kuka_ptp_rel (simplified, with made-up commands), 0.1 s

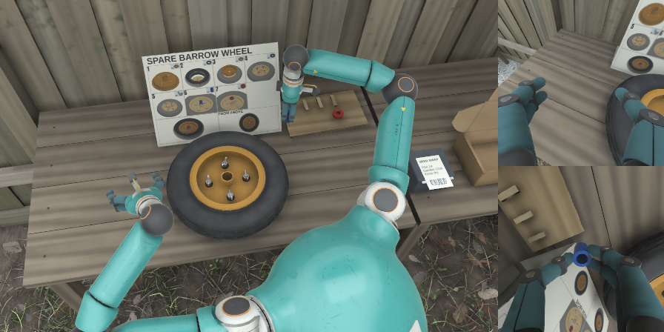R joints 131 86 -84 98 -71 97 89, 519 -307 124, 1 0 -100, -68 73 0, 18, tips 0 -18 145, 12 17 147, -12 17 147. L joints 87 87 -23 134 -115 84 -30, 543 229 199, 81 -11 -58, -14 -99 -1, 105, tips 0 62 145, 12 -60 147, -12 -60 147. Torso joints 345. Base. Camera -115 394 1246, 42 -36 -84, -64 -77 1

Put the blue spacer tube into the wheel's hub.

R: PTP_REL {A1 1.40, A2 -2.16, A3 0.79, A4 1.34, A5 1.56, A6 0.21, A7 -1.76}
R: GRIP(3.3)
